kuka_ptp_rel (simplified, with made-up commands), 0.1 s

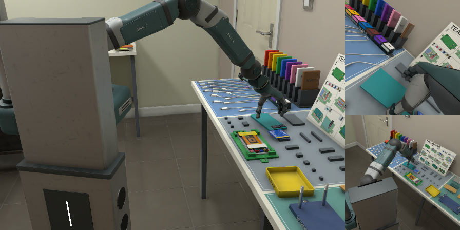R joints 55 61 78 4 10, 476 -557 45, 9 5 -99, 46 -89 0, 85, tips 15 -3 124, 21 97 126, 4 97 125. Torso joints 678. Base. Camera -832 -452 573, 90 20 -38, 21 -98 -3

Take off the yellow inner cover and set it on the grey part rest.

GRIP(83.0)
SET_thumb({thumb_x 0.0, thumb_y -2.9, thumb_z 0.0})
SET_index({index_x -2.0, index_y 3.2, index_z 0.0})
SET_middle({middle_x 0.3, middle_y -13.8, middle_z -2.1})
